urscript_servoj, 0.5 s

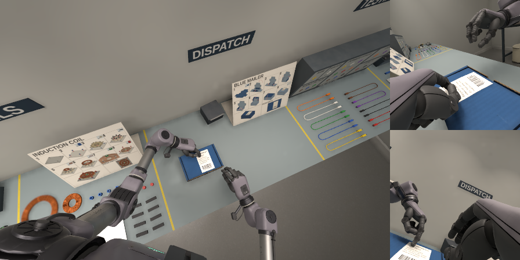R joints -30 12 106 114 -41 -97, 322 -105 1014, 49 62 -61, 58 30 76, 15, tips 16 32 125, 22 62 125, 5 61 125, -11 40 66, -27 38 59. L joints 3 6 67 -121 76 105, 373 81 939, -27 -30 -92, -46 88 -15, 0, tips 32 -78 95, 24 -87 126, 5 -40 64, -11 -37 58, -27 -36 55. Torso joints 698. Base. Camera 214 16 1785, 35 10 -93, 28 -96 0
servoj([-0.5206, 0.2076, 1.8553, 1.9961, -0.7069, -1.6908]) # right
rq_move(215) # right
set_thumb([0.016, 0.032, 0.125]) # right
set_index([0.022, 0.062, 0.125]) # right
set_middle([0.005, 0.061, 0.125]) # right
set_ring([-0.011, 0.040, 0.066]) # right
set_little([-0.027, 0.038, 0.059]) # right
servoj([0.0567, 0.1029, 1.1746, -2.1200, 1.3282, 1.8328]) # left
rq_move(255) # left
set_thumb([0.032, -0.078, 0.095]) # left
set_index([0.024, -0.087, 0.126]) # left
set_middle([0.005, -0.040, 0.064]) # left
set_ring([-0.011, -0.037, 0.058]) # left
set_little([-0.027, -0.036, 0.055]) # left
set_torso([0.698])
set_base([0.000, 0.000, 0.0000])

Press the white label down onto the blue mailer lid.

servoj([-0.5228, 0.2163, 1.8571, 2.0033, -0.7035, -1.6929]) # right
set_thumb([0.015, 0.031, 0.124]) # right
set_index([0.021, 0.061, 0.125]) # right
set_middle([0.005, 0.062, 0.125]) # right
set_little([-0.027, 0.037, 0.059]) # right
servoj([0.0223, 0.0797, 1.1529, -2.1378, 1.2797, 1.8117]) # left
set_index([0.025, -0.094, 0.126]) # left
set_little([-0.027, -0.035, 0.055]) # left
set_base([0.000, 0.000, -0.0002])
